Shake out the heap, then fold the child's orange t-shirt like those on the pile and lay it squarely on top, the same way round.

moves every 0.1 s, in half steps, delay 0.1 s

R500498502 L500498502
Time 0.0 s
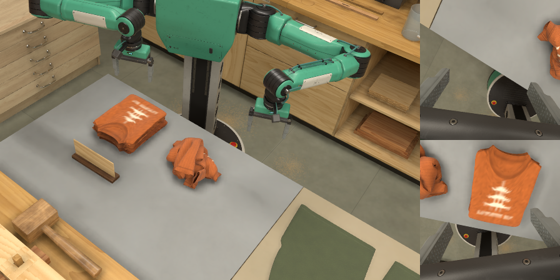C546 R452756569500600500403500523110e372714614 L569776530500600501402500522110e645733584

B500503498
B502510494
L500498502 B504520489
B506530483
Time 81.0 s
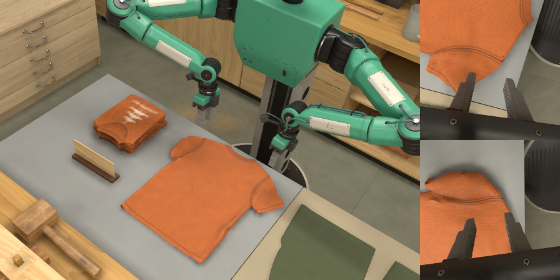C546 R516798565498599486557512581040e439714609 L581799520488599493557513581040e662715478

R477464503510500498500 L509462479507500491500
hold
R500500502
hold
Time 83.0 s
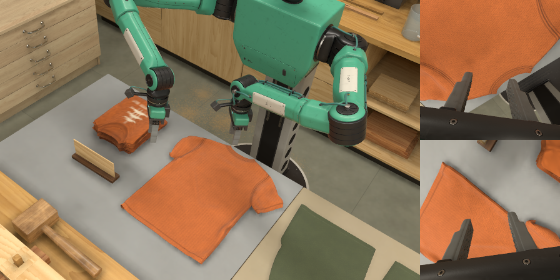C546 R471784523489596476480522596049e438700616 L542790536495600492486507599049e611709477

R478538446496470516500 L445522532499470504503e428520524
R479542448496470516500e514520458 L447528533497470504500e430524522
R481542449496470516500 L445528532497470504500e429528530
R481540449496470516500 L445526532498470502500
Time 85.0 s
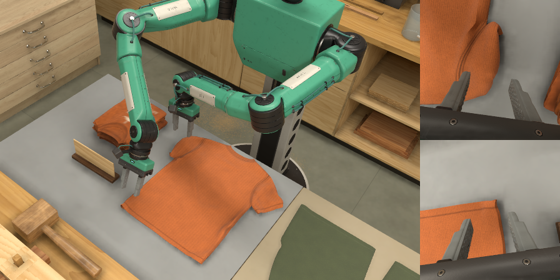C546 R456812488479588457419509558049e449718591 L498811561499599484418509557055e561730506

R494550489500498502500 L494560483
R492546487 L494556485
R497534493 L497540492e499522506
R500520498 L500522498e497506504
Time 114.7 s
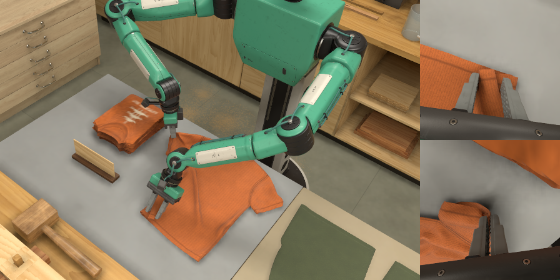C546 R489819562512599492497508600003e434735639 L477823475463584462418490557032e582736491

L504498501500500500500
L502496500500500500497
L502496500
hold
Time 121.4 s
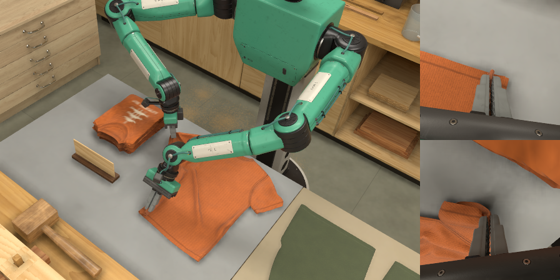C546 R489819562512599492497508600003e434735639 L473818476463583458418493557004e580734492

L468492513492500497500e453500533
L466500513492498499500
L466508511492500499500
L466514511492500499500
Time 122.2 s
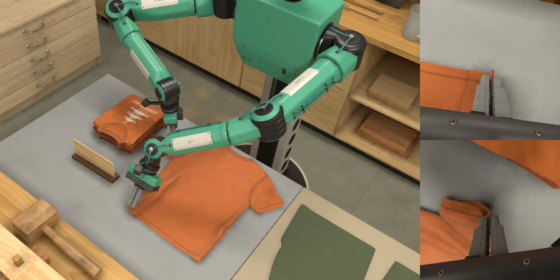C546 R489819562512599492497508600003e434735639 L459821481466580451418500557004e564738505

hold
hold
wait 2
R506482499499500506500 L504492501504500503500
R510466498501498510500 L506488499507500505500
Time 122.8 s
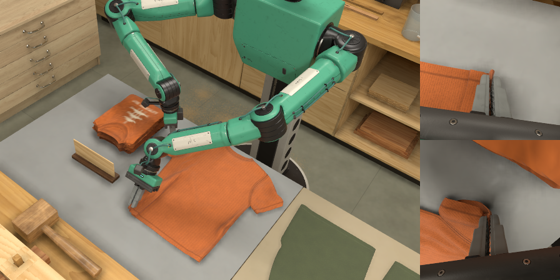C546 R489819562512599492497508600003e434735639 L459821481465580450418500557004e564738505

R515456492502498512500 L508486497507500507500
R522458489502500510500 L509486495507500509500
R526462486501500510500 L509488495507502509500
R533464483501500510500 L511488494507502507500
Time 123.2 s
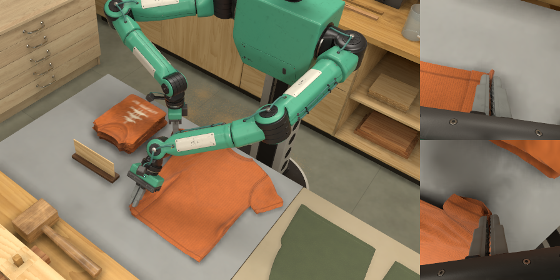C546 R491812561505600493496507600003e434733634 L460819480462580454418494557004e567737502

R540466478502500512500 L513490494507500507500
R544468474502498512500 L516490490507500507500
R548472473501498510500 L518492490509500507500e519496483
R553476471501500510500 L518492488509500507500
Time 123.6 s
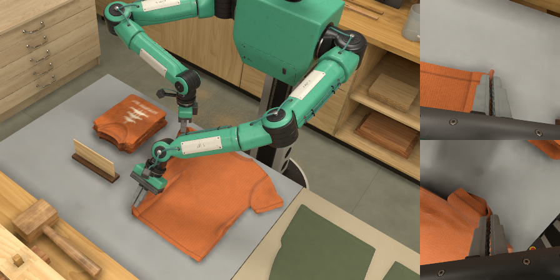C546 R499804556496600494495506600003e436731622 L462817478457580459419486557004e572737497

R557480468500500512500 L518492490507500509500
R558484466500500512500e538492409 L520494489507502509500
R560490464501498510500 L520496489507502507500
R560496466502498510500 L520498487507500507500
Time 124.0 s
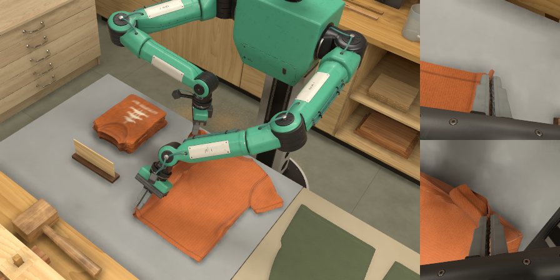C546 R510800549488599494495506600003e442730604 L465816476452580464420478556004e578736493

R560500466502500510500 L518498488507500507500
R560504466501500510500 L518500490507500507500
R555510468499500510500 L518502490507500507500
R553514471500498512500 L518504490507502509500
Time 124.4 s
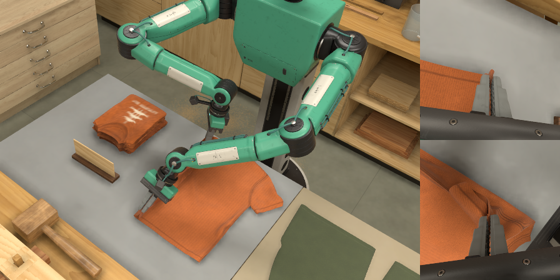C546 R522800541481598495494504600003e453731587 L469816473448579468422471555004e584736489

R550518473500498512500 L518504490507502509500
R546520474501500510500 L515504492507500507500
R540526478501500510500 L513506492507500507500
R535530481501498510500 L509508495507500507500
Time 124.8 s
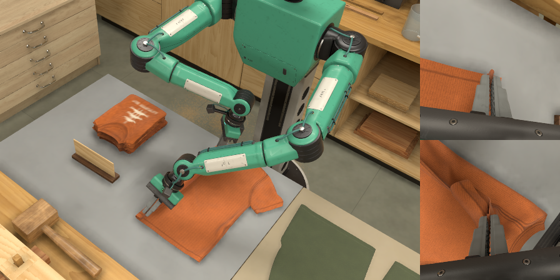C546 R532804535473596495493503600003e465733574 L472817471444578472424465554004e590739487

R529532484501498510500 L509510495507500507500e512506498
R522534489501500510500 L508508497507500507500
R515536494501500510500 L506508499507502507500
R510536498501500510500 L504508501507502507500
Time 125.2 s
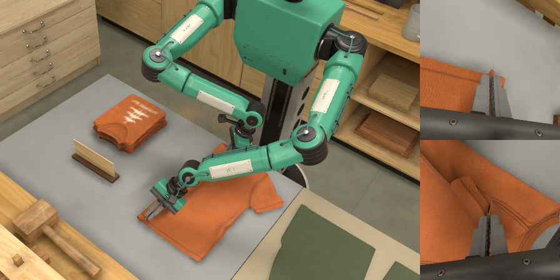C546 R538810531466594496492502600003e475737567 L474819469440576476426458552004e593740486

R506522499 L502504500
hold
hold
hold
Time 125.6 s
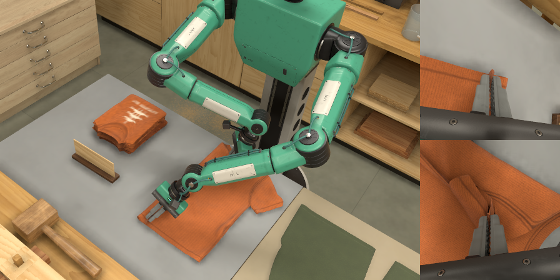C546 R540817530461592496492501600003e479740564 L474821469437575480428453551004e595742485

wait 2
R500498502
L499498504
hold
R500498502
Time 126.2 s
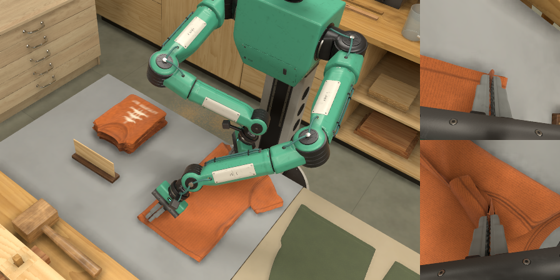C546 R540816530461592496492501600003e479740564 L474821469437575480428453551004e594742485

hold
hold
R486482512503488494500
R472464522504476486500
R464456527507472483500
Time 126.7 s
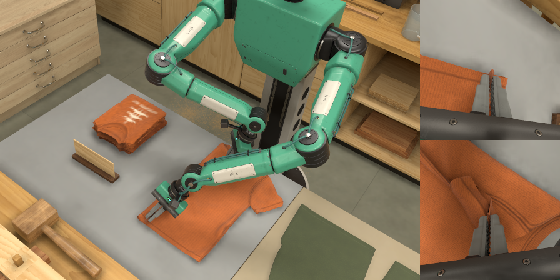C546 R538814531464593495487500599003e477739565 L474821469437575480428453551004e594742485

R464458527507472483500
R468460524507472483500 L501498504
R470464524506472485500
R470472524504472486500
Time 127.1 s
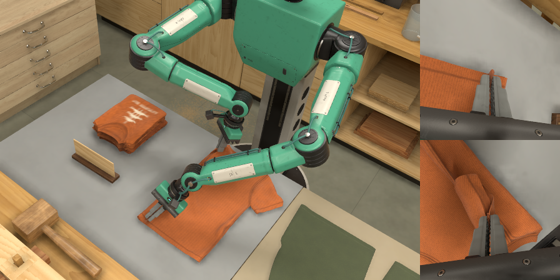C546 R531806536477597493466499594003e463731575 L474821469437575480428453551004e594742485

R472480522500470488500
R472484522500470488500
R474484523500470488500
R474486523500470488500
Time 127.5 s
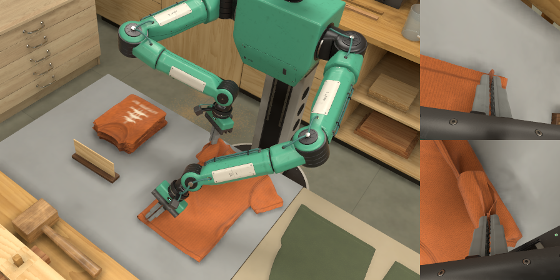C546 R525802541488599490447502585003e452727586 L474821469437575480428453551004e594742485

R472486522500468488500
R474486523500470488500
R474486523499470490500
R472490524499468496500
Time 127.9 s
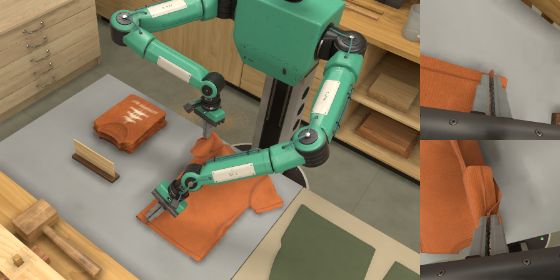C546 R519799545500599488430508571003e444725599 L474821469437575480428453551004e594742485

R472496524500468502500
R492500511505468509500
R515500494508470513500
R529500482508472515500
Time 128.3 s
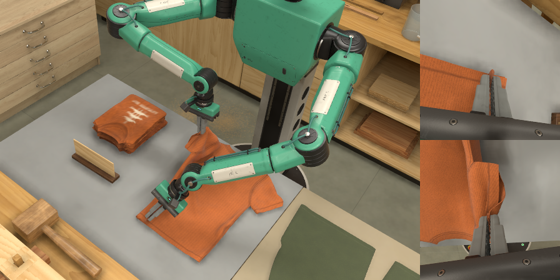C546 R515798549501599489417507555003e440722606 L474821470437575479428453551004e594742485

R531500482508474513500
R528500486508474513500
R526502486508472515500
R527504484508472513500
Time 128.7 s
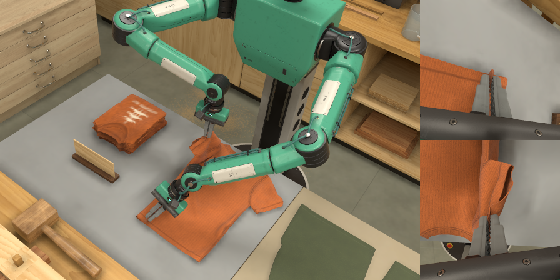C546 R521799545491599495406494535003e447720593 L474821469437575480428453551004e594742485

R529508484508472513500
R531514484510472512500
R531518482510472512500e544498448
R531518482510472512500e546500450
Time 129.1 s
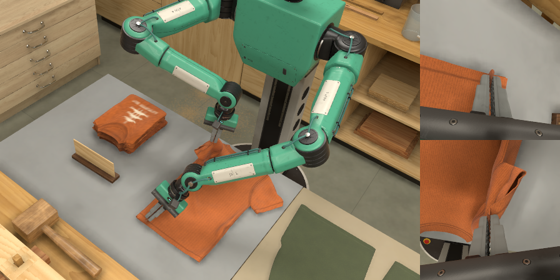C546 R526801541484599498403484516003e456719581 L474821469437575480428453551004e594742485

R529518482508472511500e545500454
R531520482511472510500
R531520482511474510500
R531530482510474512500
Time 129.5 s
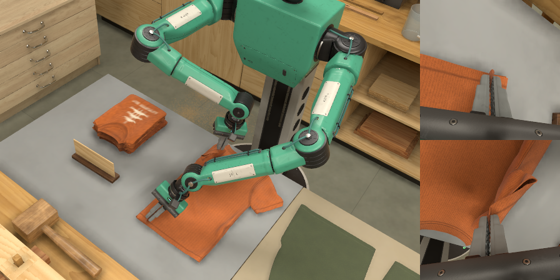C546 R532805537476597502403476495003e466719571 L474821469437575480428453551004e595742485

R529544484512474512500
R529552484517474511500
R527550484515478510500
R520532491509486505500
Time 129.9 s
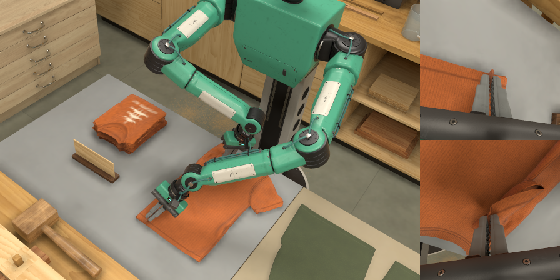C546 R539815532466594507409470472003e478724562 L474821469437575480428453551004e595742485

hold
hold
hold
hold
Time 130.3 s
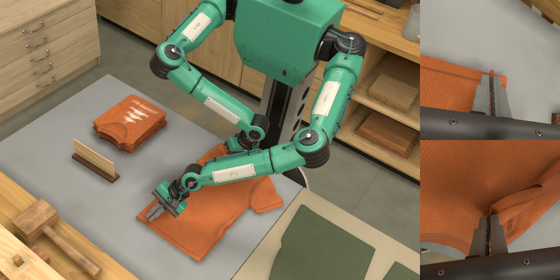C546 R541818531465593508411469467003e483727559 L474821469437575480428453551004e595742485

hold
hold
hold
R505500497501498504500 L504500501502500502500
R509502491503498508500 L506500499501500504500
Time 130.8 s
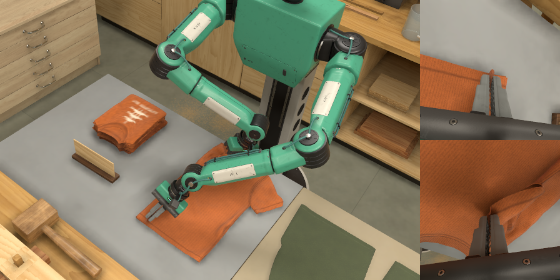C546 R541818531465593508411469467003e483727559 L474821469437575480428453551004e595742485

R514504488502498510500 L506500499503500505500
R512504488502498510500 L506500499503500505500
R510502487503500508500 L506500499501500504500
R510502487503500508500 L506500499501500504500
